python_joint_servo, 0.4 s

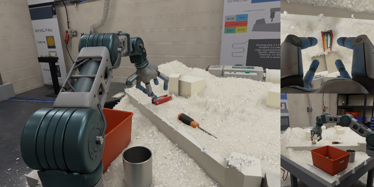R joints 40 -13 53 47 25 47 -18, 701 -493 984, 28 -47 -83, 76 -41 49, 75, tips 0 -47 157, 47 0 157, 0 47 157, -47 0 157. Torso joints 576. Camera -166 -138 1274, 91 -29 -31, -32 -95 -5
arm.servo_j([0.699, -0.221, 0.925, 0.827, 0.441, 0.829, -0.318])
arm.gripper.move(0.075)
arm.move_thumb(0.000, -0.047, 0.157)
arm.move_index(0.047, 0.000, 0.157)
arm.move_middle(0.000, 0.047, 0.157)
arm.move_ring(-0.047, 0.000, 0.157)
torso.move(0.576)

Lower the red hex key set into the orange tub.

arm.servo_j([0.730, -0.239, 0.967, 0.866, 0.436, 0.611, -0.274])
arm.move_ring(-0.048, 0.000, 0.157)
